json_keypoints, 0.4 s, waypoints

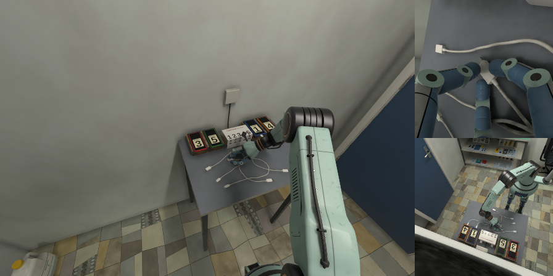R 530 -121 18, 23 76 -61, -17 -58 -80, 14, tips 0 -13 146, 14 7 147, -15 7 147. Base. Camera 50 184 713, 68 -23 -70, -32 -95 0
{"arm": {"points": [503.3, -212.2, 90.6, 533.4, -110.9, 31.3, 527.5, -130.6, 4.3], "thumb": [0.0, -13.1, 146.5], "index": [14.4, 6.7, 147.1], "middle": [-14.6, 6.6, 147.4]}, "base": [0.0, 0.0, 0.000]}

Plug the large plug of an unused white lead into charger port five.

{"arm": {"points": [503.3, -211.7, 92.6, 532.2, -114.4, 27.8, 528.7, -126.0, 11.9], "thumb": [0.0, -7.1, 143.5], "index": [3.4, 2.7, 141.1], "middle": [-3.6, 1.6, 141.4]}, "base": [-0.1, 0.0, 0.000]}
